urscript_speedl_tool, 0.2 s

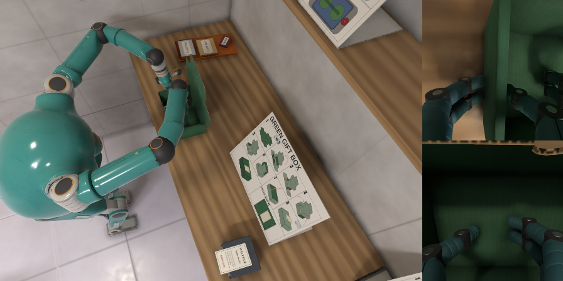R -102 1111 708, 1 100 0, -38 0 93, 36, tips 0 -26 144, 12 27 145, -12 28 145. L -155 1098 835, 24 96 -14, 29 -21 -93, 20, tips 0 21 145, 12 -16 145, -12 -17 145. Base. Camera 1979, 3 88 47, 100 -3 0

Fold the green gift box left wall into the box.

speedl(in_tool([0.000, 0.000, 0.000, 0.00, 0.00, 0.00]), a=5) # right
rq_move(166) # right
set_thumb([0.000, 0.000, 0.000]) # right
set_index([0.000, 0.000, 0.000]) # right
set_middle([0.000, 0.000, 0.000]) # right
speedl(in_tool([0.002, 0.000, -0.001, -0.05, -0.01, 0.00]), a=5) # left
rq_move(245) # left
set_thumb([0.000, -0.013, -0.005]) # left
set_index([0.000, 0.012, -0.002]) # left
set_middle([0.000, 0.012, -0.002]) # left
set_base([0.000, 0.000, 0.00])
